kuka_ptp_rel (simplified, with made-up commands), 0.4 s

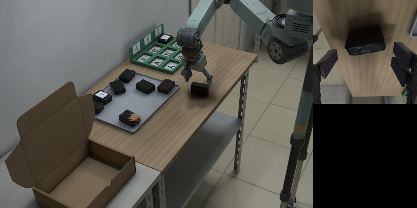R joints 31 111 -88 127 -69 99 9, 531 128 79, -2 -35 -94, 100 -9 1, 90. Torso joints 619. Base. Camera -66 1415 999, 43 -68 -59, -86 -50 -5

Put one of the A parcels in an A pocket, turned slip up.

PTP_REL {A1 8.80, A2 -2.37, A3 2.42, A4 -0.87, A5 4.37, A6 -6.24, A7 34.22}
